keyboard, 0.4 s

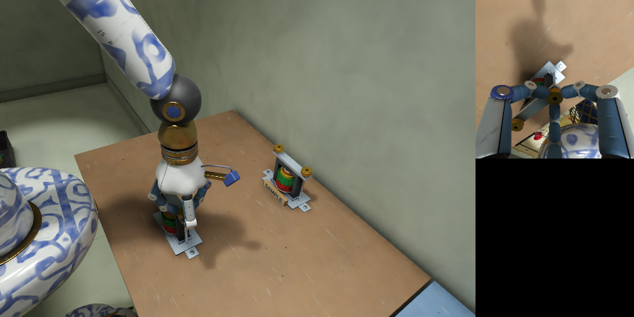R -76 477 399, 0 100 -2, -64 -1 -77, 21, tips 0 -19 132, 16 9 132, -16 9 133. Base. Camera 1430, 4 64 77, 100 -6 0

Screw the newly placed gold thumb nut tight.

> a1 w1 q34 j1 z7 thumb 0 -5 0 index 5 2 1 middle -5 2 0
